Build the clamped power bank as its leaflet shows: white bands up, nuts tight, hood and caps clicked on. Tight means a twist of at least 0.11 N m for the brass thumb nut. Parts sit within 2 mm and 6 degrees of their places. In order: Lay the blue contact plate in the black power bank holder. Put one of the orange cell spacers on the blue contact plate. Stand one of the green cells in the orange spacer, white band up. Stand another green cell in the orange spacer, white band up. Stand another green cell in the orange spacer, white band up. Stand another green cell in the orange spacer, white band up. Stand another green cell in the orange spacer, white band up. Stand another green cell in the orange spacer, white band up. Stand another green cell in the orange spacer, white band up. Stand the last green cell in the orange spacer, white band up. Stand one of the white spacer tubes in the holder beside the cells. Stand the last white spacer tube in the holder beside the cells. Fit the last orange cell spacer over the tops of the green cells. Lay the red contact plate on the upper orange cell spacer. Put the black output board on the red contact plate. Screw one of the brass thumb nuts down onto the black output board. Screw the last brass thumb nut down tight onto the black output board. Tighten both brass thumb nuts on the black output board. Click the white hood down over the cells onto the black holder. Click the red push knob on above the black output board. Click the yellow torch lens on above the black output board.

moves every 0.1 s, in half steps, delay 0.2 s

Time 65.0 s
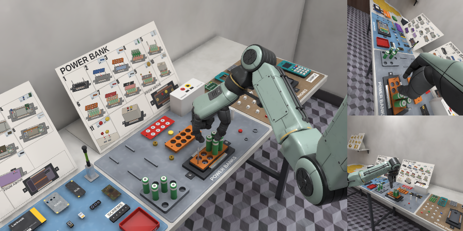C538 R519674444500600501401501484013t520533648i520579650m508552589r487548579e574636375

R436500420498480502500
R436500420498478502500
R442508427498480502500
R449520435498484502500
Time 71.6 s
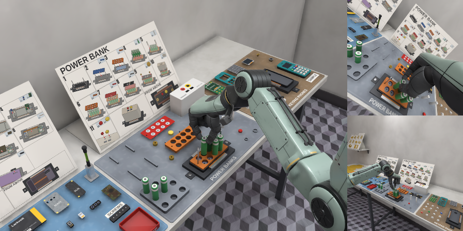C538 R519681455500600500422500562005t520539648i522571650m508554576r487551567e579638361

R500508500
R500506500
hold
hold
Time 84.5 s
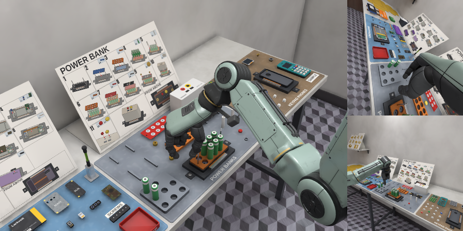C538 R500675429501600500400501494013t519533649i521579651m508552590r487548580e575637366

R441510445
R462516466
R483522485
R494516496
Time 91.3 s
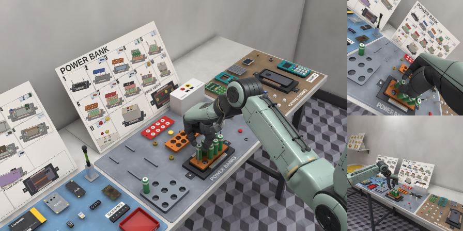C538 R515683450501600499425501566011t520534649i521575651m508554576r487552568e580638359

Rm500499507r500499506
Rm499500506r500498505
R500490500m499502504r500498504
R500472500m500500503r500499503
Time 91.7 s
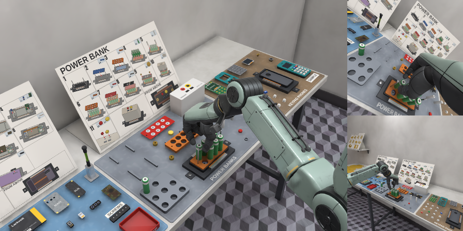C538 R515683450501600499425501566013t520533649i520579650m508552585r487550576e580638359

R490460493500506500500
R477454483500516500500m500500501
R462464470500524500500
R448484459500530500500
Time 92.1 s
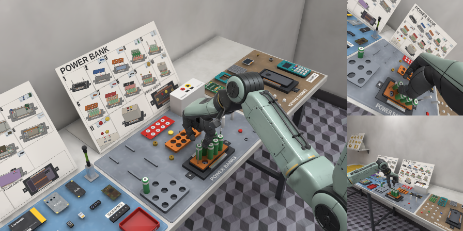C538 R513676449500600500428501569013t520534649i520579650m508552589r487548580e579638359

R440500453500534500500
R439506453500536500500
R439510453500536500500
R439510453500536502500
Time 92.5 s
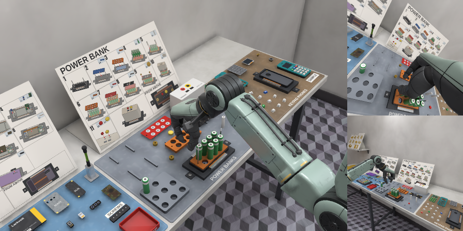C538 R502673440501600500446501584013t520534649i520579650m508552589r487549580e579638358

R439508453500536502500
R439510453498536500500
R440510455498534500500
R448514459500530500500
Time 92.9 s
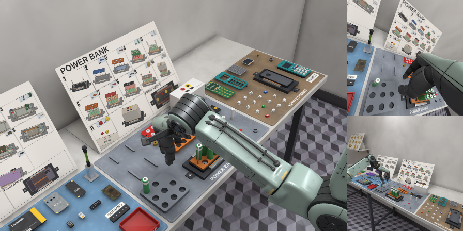C538 R488675429500600500472500596013t520534649i520579650m508552589r487549580e572637361

R462518468500522502500
R477520481498514502500
R490516491498506500500
hold
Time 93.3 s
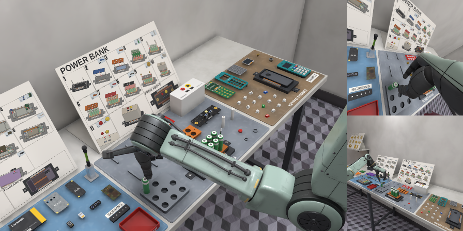C538 R478679421500600500493500600013t520534649i520579650m508552589r487549580e564636363

hold
hold
R498512500
R498524502
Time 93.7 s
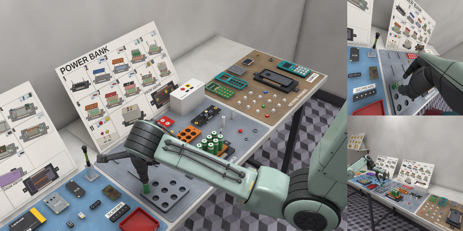C538 R477680421500600500494500600013t520534649i520579650m508552589r487549580e564636363

R498524502
R500520500
R500516500
R500512500
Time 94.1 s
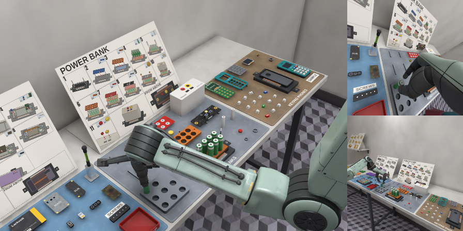C538 R477684421500600500494500600013t520534649i520579650m508552589r487549580e564636363

R500506500
hold
hold
Rt500503500i500497500
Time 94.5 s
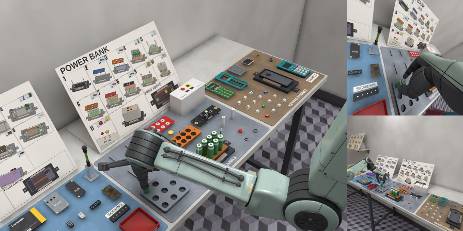C538 R477687421500600500494500600013t520534649i520579650m508552589r487549580e564636363

Rt500505500i501496500
hold
Rt499505500i500496500
Rt500504500i500496500
Rt500504500i500496500
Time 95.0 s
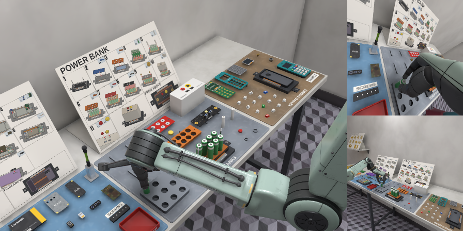C538 R477687421500600500494500600007t520538649i521575650m508552589r487549580e564636363

Rt500503499i500497499r500500499
Rt501508497i501493497m500500497r500500497
Rt501512496i502489496m500500496r500500496
hold
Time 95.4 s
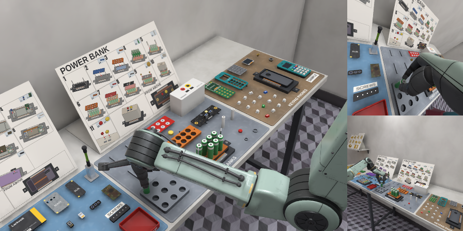C538 R477687421500600500494500600004t519540649i521573650m508552589r487549579e564636363

R500494500i502489497m500500496r500500497
R500486500m500500496r500500497
R502476500m500500496r500500497
R504466502m500500496r500500497
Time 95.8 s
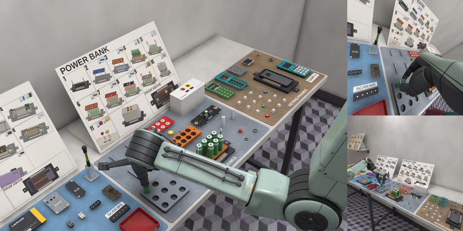C538 R477685421500600500494500600003t519541648i522573650m508553583r487549574e564636363

R517458511t502512497m500500496r500501497
R541454524
R564454536500502500500m500500497r500501497
R576458544
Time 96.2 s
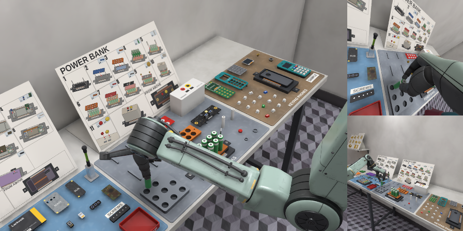C538 R483675425500600500494500600003t519541648i522573650m508553579r487550571e566637363

R581460549m500501498r500501498
R583460549
R581462549m500501499r500502499
R581462549
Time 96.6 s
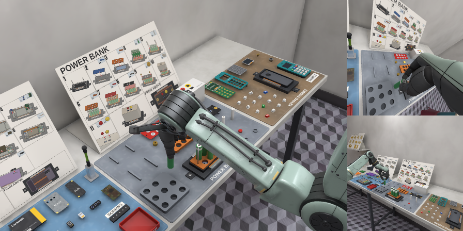C538 R499667434499600499494501600003t519541648i522573650m508554576r487550568e575638361

R580472546
R572490542
R551518529
R523548513
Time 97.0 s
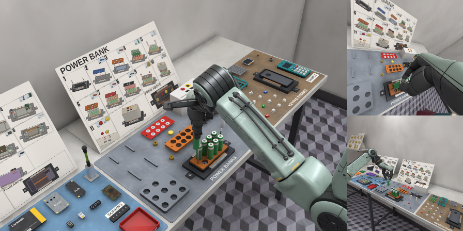C538 R518662445499600499494501600003t519541648i522573650m508554576r487552568e579638358

R506556504
R500544500
R498526500
hold
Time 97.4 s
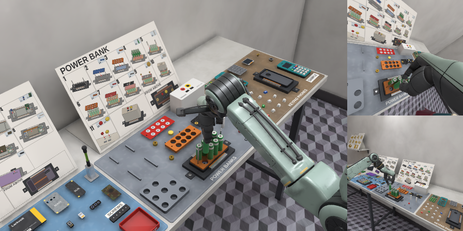C538 R520672446500600499494501600003t519541648i522573650m508554576r487552568e582638355

R500502498
hold
R500500500t503511497
R500508500
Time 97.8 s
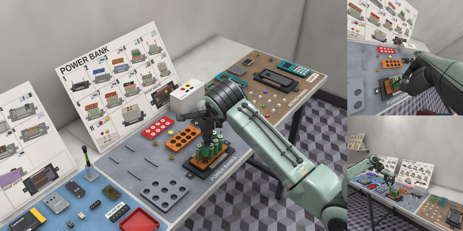C538 R520673446500600500494500600003t519541648i522573650m508554576r487552568e582638355

R500524500
R498532498502500498500
R498528498
R498522498
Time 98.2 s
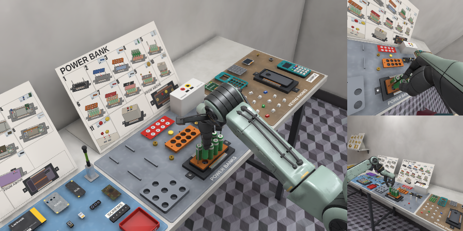C538 R520677446500600500495500600003t520541649i522573650m508554576r487552568e583638354

R500514500
R500510500
R500508500
R500510500
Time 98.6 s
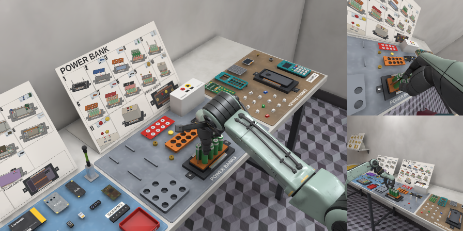C538 R519681446500600501495499600003t520541649i522573650m508554576r487552568e584638354

hold
hold
hold
hold
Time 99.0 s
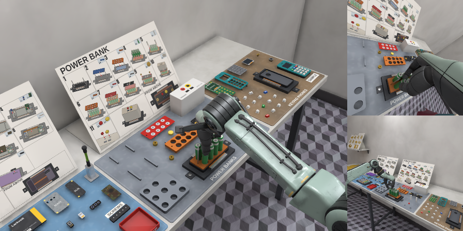C538 R519682446500600501495499600003t520542648i522573650m508554576r487552568e584638354

R500492498
R500478498
R500472500t502509497i501491497
R500474500t501505499i500495499
R500484500t501503499i500496499m500500501r500499501
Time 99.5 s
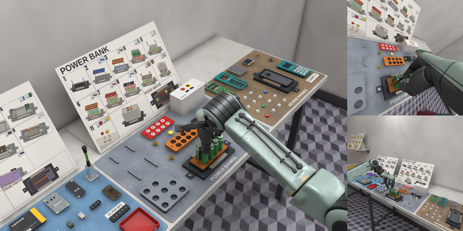C538 R519679446500600501494499600003t521542648i522573650m508554576r487552568e583638354

R500494500t500504499
Rm500499502r500499502
Rt500505499i501495499
R500502500
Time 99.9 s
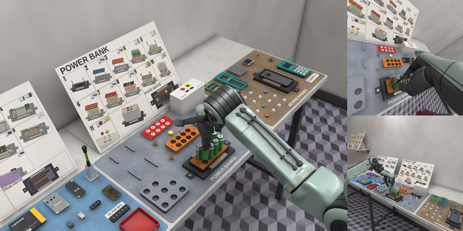C538 R519676446500600501495499600004t521541649i521573650m508554577r487551568e583638354

R498514500502498496500
R498526502504498492500
R498526502504500494500
R498518500
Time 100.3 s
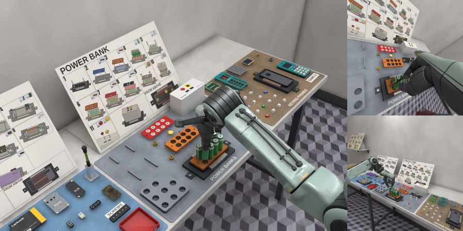C538 R519679446503600502494498600003t521541649i522573650m508553578r487551570e583638354

R500512500502500498500
R500508500
R500506500
R500502500
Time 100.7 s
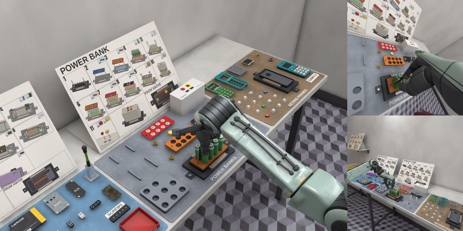C538 R519682446505600504494496600003t521541649i522573650m508553578r487551570e583638354

hold
hold
Rt499503499i500497499
Rt501500500i500499500
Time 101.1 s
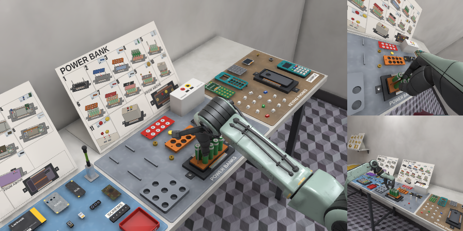C538 R519682446505600504494496600003t521541649i522573650m508553578r487551570e583638354

Rt500499500i500501500
Ri500501500
Rt500499500i500501500
Rt500498500i500502500
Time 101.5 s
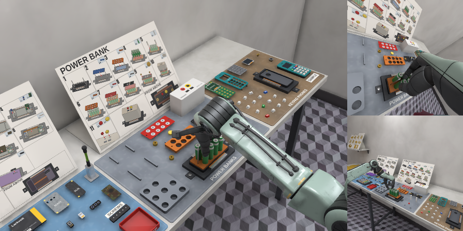C538 R519682446505600504494496600005t521540649i521574650m508553578r487551570e583638354

Rt500495500i500505500
Rt500496500
hold
hold
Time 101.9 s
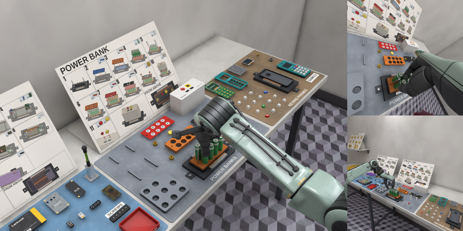C538 R519682446505600504494496600011t521536649i521578650m508553578r487551570e583638354

hold
hold
R500490500
R500474500
